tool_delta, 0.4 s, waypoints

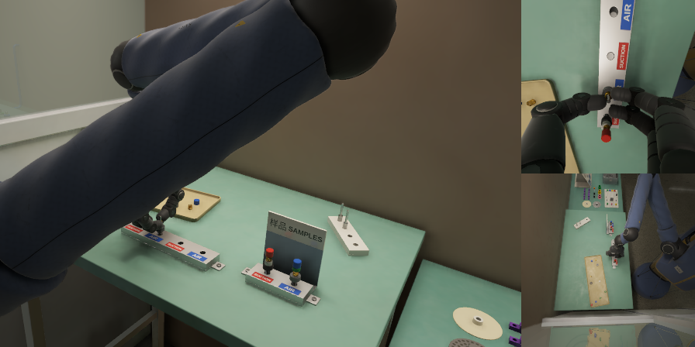R -185 459 797, 0 100 1, -50 1 -87, 4, tips 0 -14 158, 15 13 160, -15 12 159. Base. Camera 501, 3 37 93, 100 -9 0

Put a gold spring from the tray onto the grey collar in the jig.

R500500494500500500506t500496500i500504500m500504500 B500500500
